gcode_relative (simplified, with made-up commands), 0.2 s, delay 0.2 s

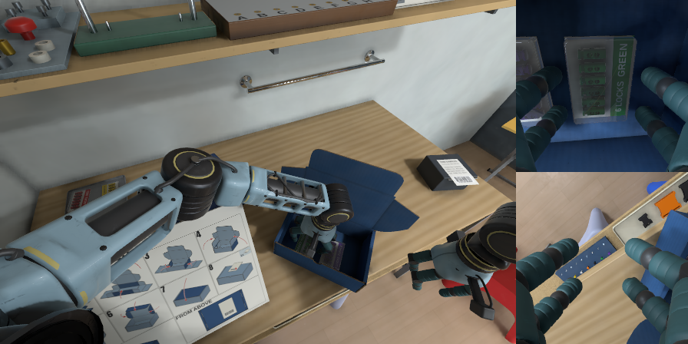R 360 -303 975, 0 0 -100, 1 100 0, 35, tips 19 -25 131, 19 25 131, -19 26 131, -19 -25 131. L 451 -59 859, 8 9 -99, 22 97 10, 60, tips 19 38 131, 19 -38 131, -19 -38 131, -19 37 131. Base. Camera 130 16 1495, 64 16 -75, 24 -97 0

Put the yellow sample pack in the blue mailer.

T1 G91 G1 X0.0 Y0.0 Z0.0 A0.0 B0.0 C0.0 S34.1
T2 G91 G1 X3.0 Y19.1 Z50.5 A-4.0 B-3.2 C-0.4 S59.2
